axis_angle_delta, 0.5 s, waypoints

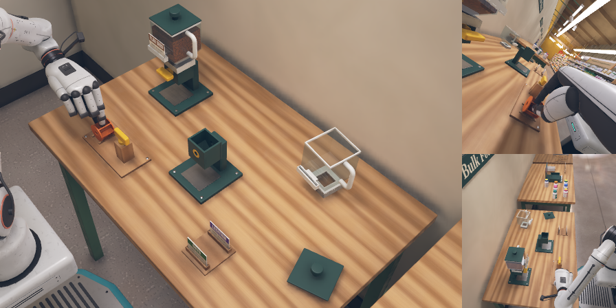R 457 214 62, 1 -43 -90, 2 -90 43, 0, tips 21 56 176, 23 76 178, 9 62 93, -14 58 83, -30 58 75. Base. Camera 14 -847 1169, 44 49 -75, 76 -65 1

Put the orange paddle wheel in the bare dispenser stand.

position: 2.7 -1.8 6.1; rotation: 0.94 0.32 -0.11 3.9; thumb: 0.1 0.7 -0.2; index: 0.1 -0.9 -0.3; middle: 0.0 0.1 -0.4; ring: 0.0 0.2 -0.3; little: 0.0 0.1 -0.3
